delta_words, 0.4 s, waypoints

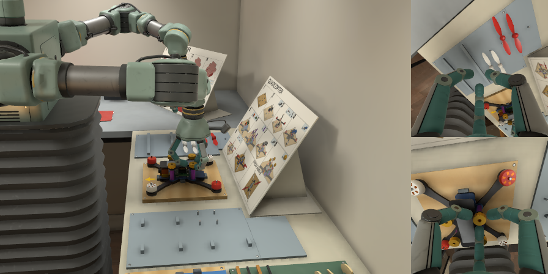R -27 514 1075, 0 100 0, -49 0 -87, 29, tips 0 -23 132, 20 11 132, -19 11 132. L -87 442 1401, 0 100 0, 100 0 7, 25, tips 0 21 147, 18 -10 147, -18 -10 146. Base. Camera 572, 1 37 93, 100 -2 0

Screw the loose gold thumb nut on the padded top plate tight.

R right 0 ccw 64 open 1t500500500i500500500m500500500 L right 0 tipaway 0 open 1t500500500i500500499m500500500 B500500500
